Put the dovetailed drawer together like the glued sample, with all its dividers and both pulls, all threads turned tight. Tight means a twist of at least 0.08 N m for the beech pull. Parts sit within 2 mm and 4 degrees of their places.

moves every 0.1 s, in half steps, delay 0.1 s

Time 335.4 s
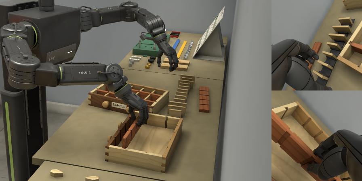C522 R509662571504600495598495479005t513528604i518546606m505546605r491545602l479545591e414610549 L539645678500600500429500571059t513497604i518425606m503425605r490425602l477423591e495600765

R498536500e504512504
R498536500e504510504
R498536500m501493497
R498534500
R498526500500500502500
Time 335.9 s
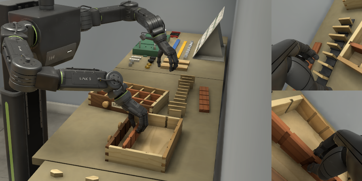C522 R509669571504600495598495479005t513528604i518546606m503546605r489545602l478544591e415612550 L539645678500600500429500571059t513497604i518425606m503425606r490425602l477423591e495600765

R498516502
R498508500
hold
hold
Rt501532484i498481490m500494497r501494497l500499500 L510504504500496500500t500502501i500498500m500498500r500497500l500498499
Rt500511496i499493497m500498499r501498499 L526510505500490500500t500506501i500493500m500493500r500493500l500494498
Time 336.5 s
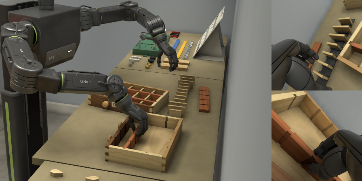C522 R509672571503600495598496479005t513528604i518546606m503546605r489545602l478544591e416614550 L539645678500600500429500571059t513497604i518425606m503425606r490425602l477423591e495600765

Rt500499500i500501500m500501500r500501500l500501500 L552522511500480500500t500506500i500494500m500494500
Rt500499500r500501500 L577534518500472500500l500497499
R496500500t500499500i500502500m500502500r500502500l500502500 L601544523500464498500l500499500
R496494500t500499500i500502500m500503500r500503500l500503500 L615552527500458498500
R498478500t500496500i500507500m500506500r500507500l499508500 L625554529500454498500
